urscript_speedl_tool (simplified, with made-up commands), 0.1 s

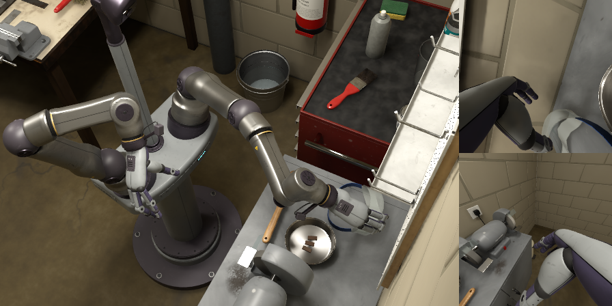R -264 1244 681, 50 86 -9, -40 14 -91, 106, tips 16 -12 136, 28 115 137, 5 116 138, -18 116 134. L 284 1414 675, 53 78 33, -68 16 72, 83, tips 16 -2 137, 27 -101 138, 6 -101 138, -16 -101 134. Camera 2432, -6 84 54, 100 7 0

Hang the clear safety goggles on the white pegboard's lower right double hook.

right: speedl(in_tool([0.000, 0.000, 0.000, 0.00, 0.00, 0.00]), a=5)
right: rq_move(0)
right: set_thumb([0.000, 0.000, 0.000])
right: set_index([0.000, 0.000, 0.000])
right: set_middle([0.000, 0.000, 0.000])
right: set_ring([0.000, 0.000, 0.000])
left: speedl(in_tool([0.010, -0.005, 0.051, 0.02, 0.00, -0.02]), a=5)
left: rq_move(55)
left: set_thumb([0.000, 0.000, 0.000])
left: set_index([0.000, 0.000, 0.000])
left: set_middle([0.000, 0.000, 0.000])
left: set_ring([0.000, 0.000, 0.000])
